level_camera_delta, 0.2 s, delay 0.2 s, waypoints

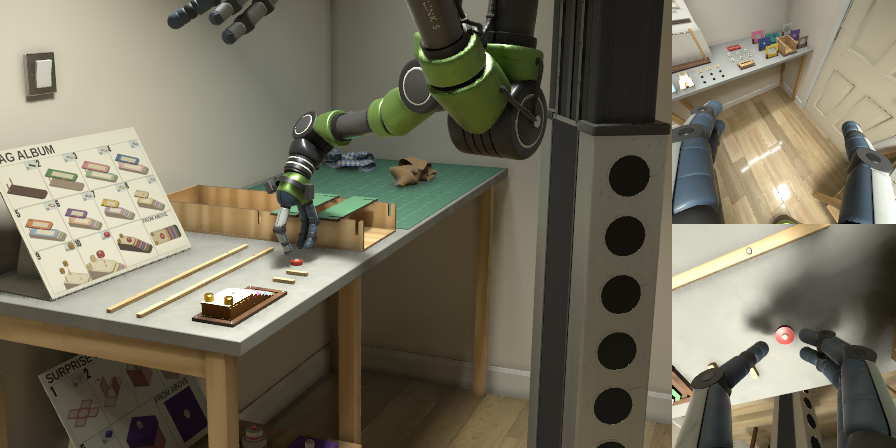R -86 503 1880, 0 100 -1, 60 0 80, 33, tips 0 -26 146, 12 25 147, -12 25 147. L -141 23 1008, -73 57 -38, -47 -1 88, 126, tips 0 75 145, 12 -74 147, -12 -74 147. Base. Camera 547, 0 24 97, 100 0 0

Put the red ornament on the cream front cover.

R498524498500500500499t500499500i500500500m500500499 L500500500501500500500 B500500500
